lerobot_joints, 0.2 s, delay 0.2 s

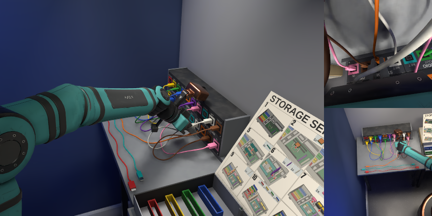R joints 15 7 104 -44 39 66, 786 -290 59, 43 -56 -71, 80 61 0, 10. Camera -97 -401 641, 85 23 -48, 27 -96 2
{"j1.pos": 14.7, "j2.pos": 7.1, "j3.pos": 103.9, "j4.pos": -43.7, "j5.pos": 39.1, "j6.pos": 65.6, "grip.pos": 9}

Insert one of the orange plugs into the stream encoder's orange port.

{"j1.pos": 14.9, "j2.pos": 7.5, "j3.pos": 103.3, "j4.pos": -43.5, "j5.pos": 39.1, "j6.pos": 65.1, "grip.pos": 0}
